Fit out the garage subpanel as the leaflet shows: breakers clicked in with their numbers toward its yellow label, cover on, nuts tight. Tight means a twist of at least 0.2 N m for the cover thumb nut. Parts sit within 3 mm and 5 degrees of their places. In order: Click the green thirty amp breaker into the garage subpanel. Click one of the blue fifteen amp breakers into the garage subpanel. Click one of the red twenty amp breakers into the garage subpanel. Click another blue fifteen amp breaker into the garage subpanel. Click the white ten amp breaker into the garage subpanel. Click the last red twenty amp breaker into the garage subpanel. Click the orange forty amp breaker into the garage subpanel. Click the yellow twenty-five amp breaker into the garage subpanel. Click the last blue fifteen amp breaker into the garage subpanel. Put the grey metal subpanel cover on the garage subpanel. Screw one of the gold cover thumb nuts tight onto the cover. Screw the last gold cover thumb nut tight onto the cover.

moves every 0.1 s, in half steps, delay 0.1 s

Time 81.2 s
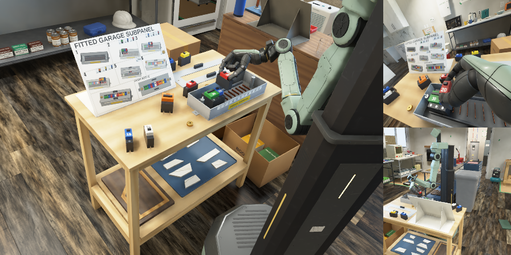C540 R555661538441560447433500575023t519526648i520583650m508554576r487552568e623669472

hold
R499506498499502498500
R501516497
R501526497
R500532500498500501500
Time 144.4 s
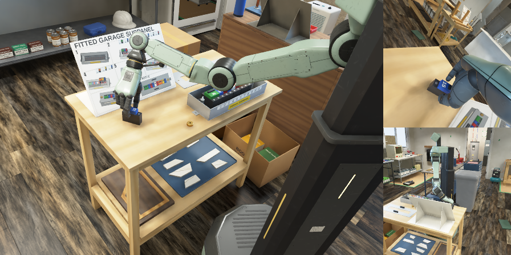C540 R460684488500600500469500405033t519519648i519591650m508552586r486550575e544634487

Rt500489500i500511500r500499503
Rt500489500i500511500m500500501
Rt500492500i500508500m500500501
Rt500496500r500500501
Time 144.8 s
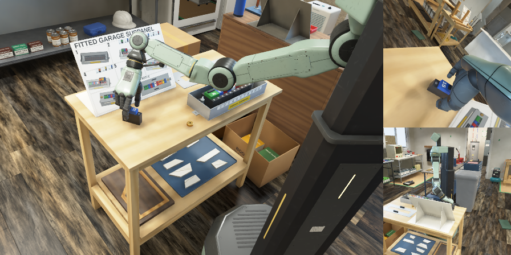C540 R460684488500600500469500405051t519507648i520604650m508552589r487548579e544634487

hold
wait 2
R502498499
R502486499
R500472500500502500500
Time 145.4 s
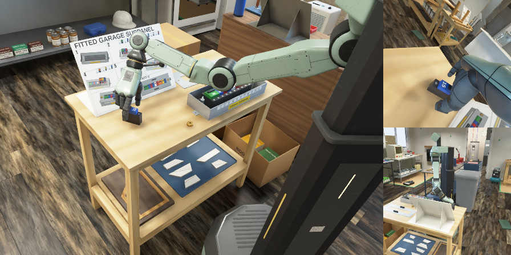C540 R460683488500600500469500405057t519503648i519608650m508552589r487548580e544634487

R500460500502508503500
R502452499504516509500
R505454497505524514500
R506466498507528514500
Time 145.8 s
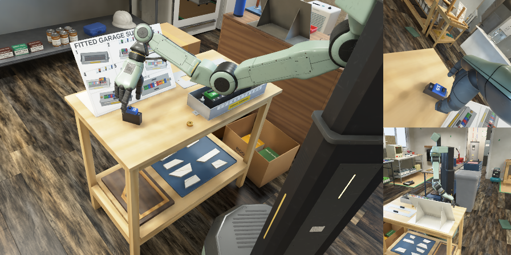C540 R460672488493600503458500409057t519503648i519608650m508552589r487548580e548640486

R505476497508530516500
R504480495511534517500
R504484495515540519500
R504486495519544521500
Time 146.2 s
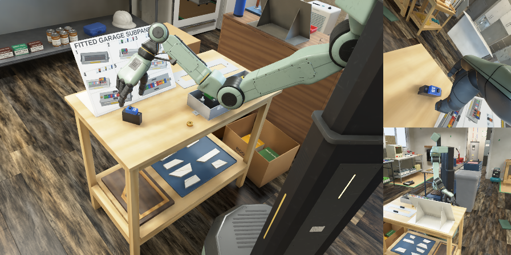C540 R460668488483597516435501424057t519503648i519608650m508552589r487548580e557652480

R504488495521544520500
R503492493522546519500
R499496491524546517500
R499496491526546514500
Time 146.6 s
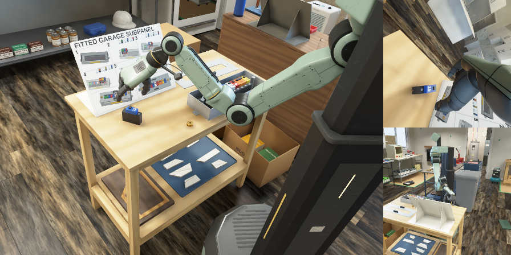C540 R461665488478591535415500447057t519503648i519608650m508552589r487548580e563660472

R499496491528546510500
R497496492527544508500
R495500493528544505500
R494502495529546504500
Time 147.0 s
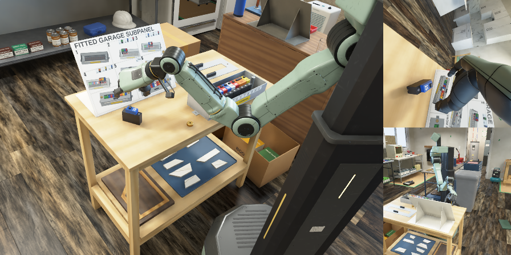C540 R461664487488581557402500480057t519503648i519608650m508552589r487548580e567664461

R494502495532546500500
R492504496530544499500
R492506496528540498500
R493510497524534496500
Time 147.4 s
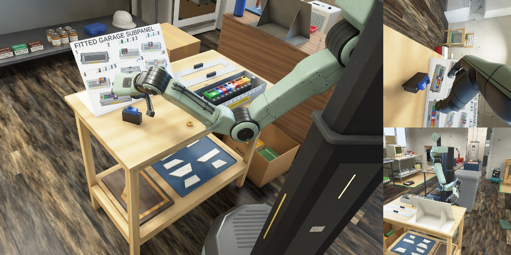C540 R460664487513565575402500518057t519503648i519608650m508552589r487548580e561659449

R495514496517526496500
R496518498512516497500
R500516500
R500510500502502499500
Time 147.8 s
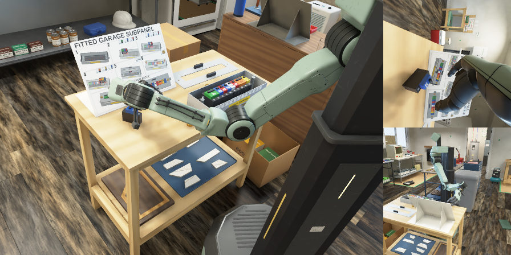C540 R460667487525557578405500531057t519503648i519608650m508552589r487548580e557656446

R500506500
hold
hold
hold
R500518500500498500500t500504500i500497500
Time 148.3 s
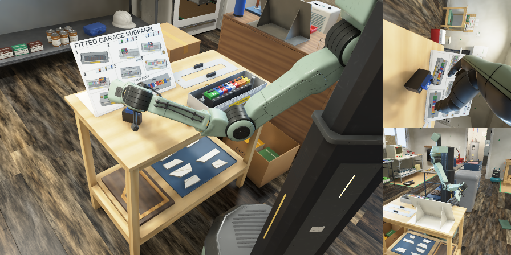C540 R460668487526557578405500531057t519503648i519608650m508552589r487548580e556655446

R500538500500496500500t500507500i500493500
R501548502500496500500t500510500i500490500
R498548501500496500500t500511500i500490500
R500542500t500511500i500490500
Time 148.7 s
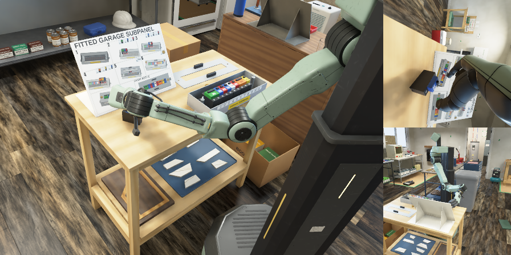C540 R460675487524557578404500529047t519510648i520601650m508552589r487548580e559657446

R500532500t500511500i500490500
R500522500t500509500i500489500
R500512500t500509500i500489500
R502504499t500508500i500496500
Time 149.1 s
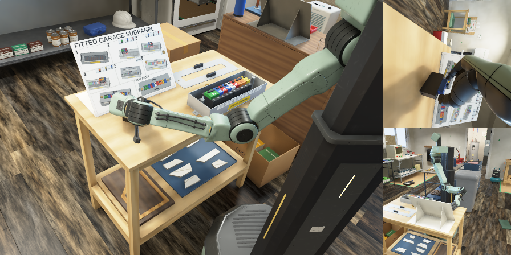C540 R459682487524557579404500529027t519524649i520588650m508552589r487548580e560659447

Rt501501500i501497500
Rt502509498i502488497m500500497r500500497
Rt502517496i503479495m500499496r500500496
R501498502t502520495i503478494m500500496
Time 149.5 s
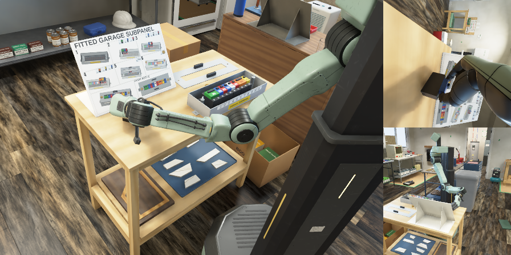C540 R460683487523557579404500528023t519526649i520585650m508552589r487549579e560659447

R506484505t502523494i503477494m500500496r500500497
R515466511500502500500m500500496r500500497
R536454524500506500500t502522495m500500496r500500497
R559452537500508500500m500500496r500501497
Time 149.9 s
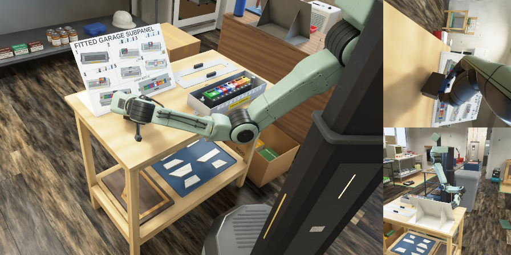C540 R462678489524557578404500529021t519527648i520584650m508552582r487549574e562661448

R575456550500510500500m500500496r500501497
R586460558502512499500
R592464561502514499500m500501497r500501497
R593468562502514499500
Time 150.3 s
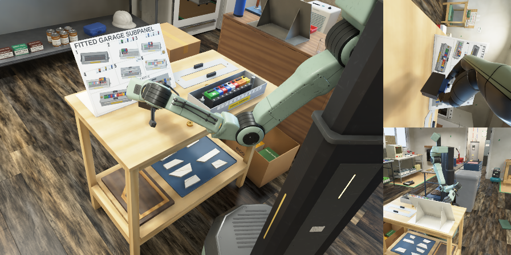C540 R479669500529557576407500536022t520527648i520584650m508552578r487550571e572667453

R593472562502514499500
R595474561502514499500m500501499r500501498
R595476561501514497500
R596480563501514497500
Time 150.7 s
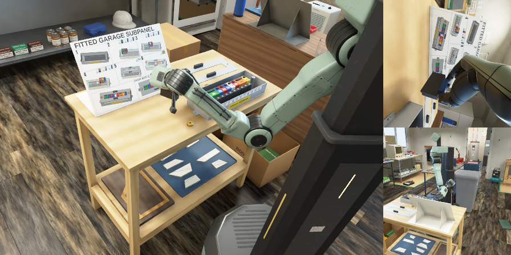C540 R501663513536558573410499544022t520527648i520584650m508554576r487551568e582673458

R594482564502514499500
R596482563502514499500
R596484563502514499500
R598488562502514499500
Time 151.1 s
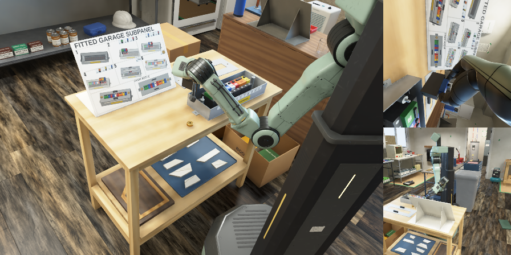C540 R522659527543557570415500552023t520527648i520584650m508554575r487551567e591677462

R598490562502514499500
R597490560502514499500
R598492562502514499500
R598494562502514499500
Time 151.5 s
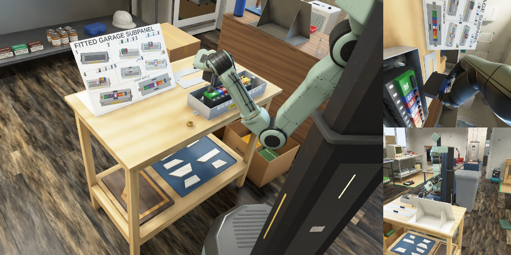C540 R541657539549557566420499560023t520527648i520584650m508554575r487551567e599679464

R598496562502514499500
R597498560500512500500
R597500560500512500500
R597504560502514499500
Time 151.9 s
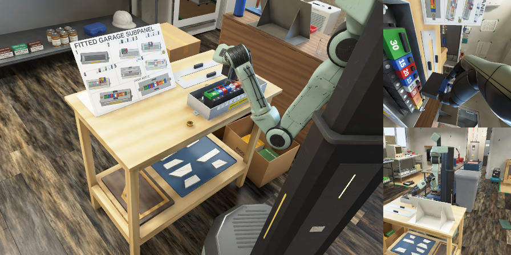C540 R566656554555558560427500568023t520527648i520584650m508554575r487551567e609681467

R587508552502512499500
R573510542502508499500
R550512531502506499500
R532514522502506499500
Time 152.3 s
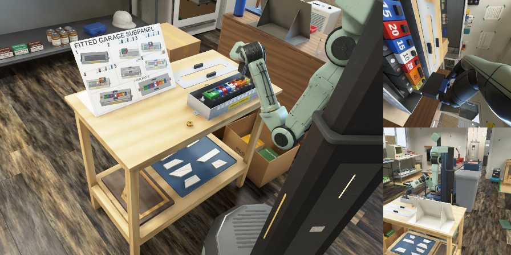C540 R584658564560557556432500574023t520527648i520584650m508554575r487551567e614681467

R517514510
R507510503
R501506502
hold
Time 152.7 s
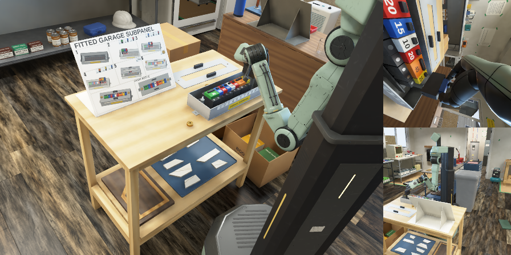C540 R587661566561557555434500575023t520527648i520584650m508554575r487551567e616682466

hold
hold
R501506502499500498500
R501514502
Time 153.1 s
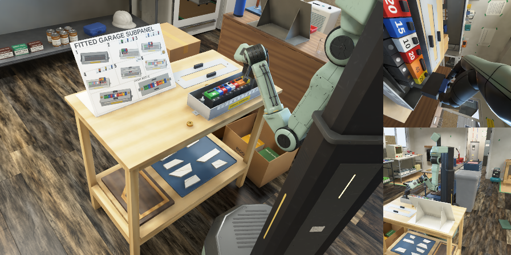C540 R587662567562557555434500575023t520527648i520584650m508554575r487551567e616682466

R501524502497500499500
R500532500
R499536498
R498538497
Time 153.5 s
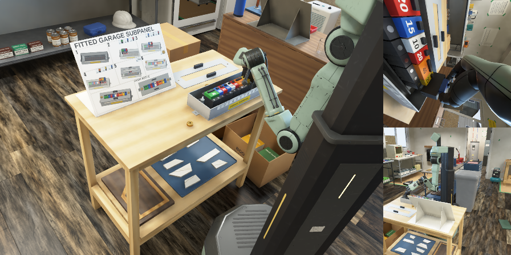C540 R587668567562557554434501575023t520527648i520584650m508554575r487551567e619682463

R496538498
R497538499
R499532498
R501528497
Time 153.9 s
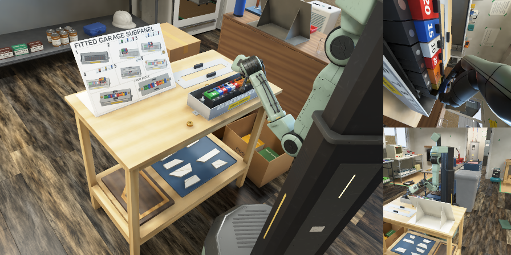C540 R587677567562557554434501575023t520527648i520584650m508554575r487551567e622683459

R501524497503498501500
R502524496504498502500
R504524495503500505500
R505530494502500503500
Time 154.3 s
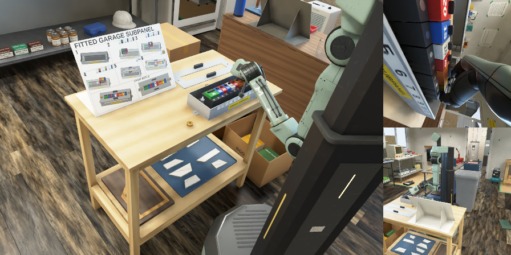C540 R587680566561556556433498574022t517527648i520584650m508554575r487551567e624683456

hold
hold
R504524499
R504524499494500499500
R504522499t505515497i503481496
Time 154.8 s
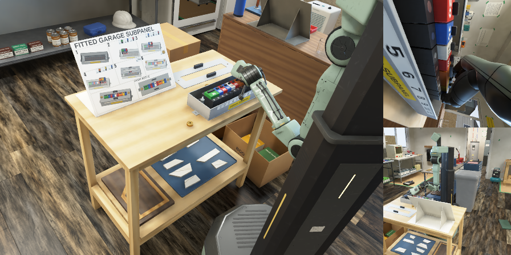C540 R587681566560556558433495574021t514529648i519586650m508554575r487551567e626683454

R504516502493500497500t502505499i501493499
R502510503491500497500t500499500i500500501
R501504504491500497500i500501500
R501498504492500496500t500499500
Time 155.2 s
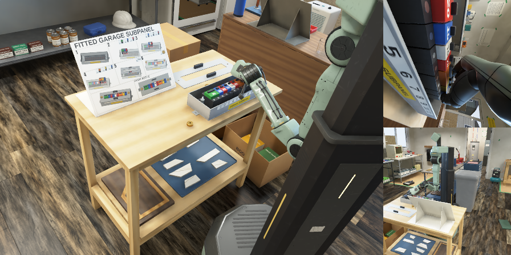C540 R587680566560557556434497575024t514527648i519586650m508554575r487551567e625683455

R501484504i500501500
R496468508497500499500t500498500i500503500
R480450516493500507500t501493500i500506500m500499504r500499504
R461446529487500513500t503490501i500509500m500499507r500497507
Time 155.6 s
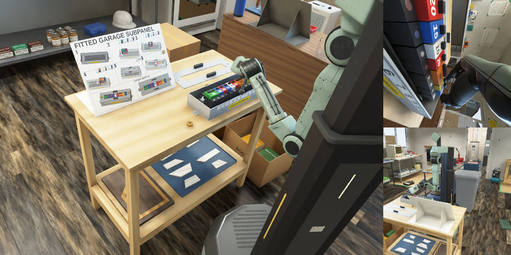C540 R585674568560559554433500575029t515524648i519590650m508554576r487551568e620682461

R441462548482502520500t504489501i500510500m500500507r500497508
R427484560478502525500t503489501i500510500m500500507r500499507
R417496566475502527500t502489500i500510500m500500506r500500505
R410506571473502531500t501489500i500511500m499499505r500500503
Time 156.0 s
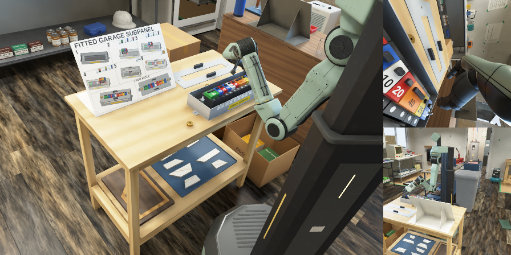C540 R572669578551574544434500575047t518511649i519602650m508553585r487548577e608679477

R408514575472502534500t501489500i500511500r500500502
R409518576473502535500t500489500i500510500m500500502
R415518570477500533500t500489500i500510499
R427518560479500529500t500490499i500509498
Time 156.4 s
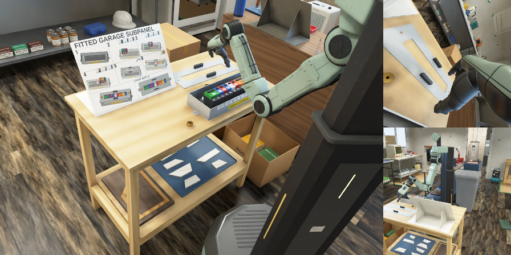C540 R551673593532591525436501577069t519497649i519617650m508552589r487548579e596668498

R444516546484500526500t501493498i501507498
R459514533489500520500
R475512520493500512500t500498499
R488510508499500506500
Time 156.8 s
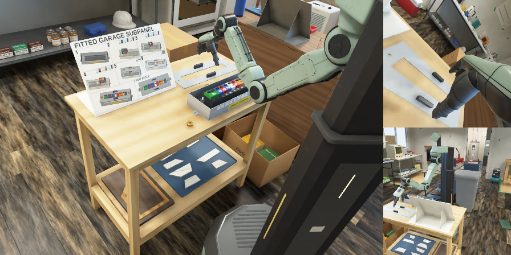C540 R538676602518597513436501577081t520488647i520625648m508553590r487548580e591660509

R497508502
hold
hold
hold
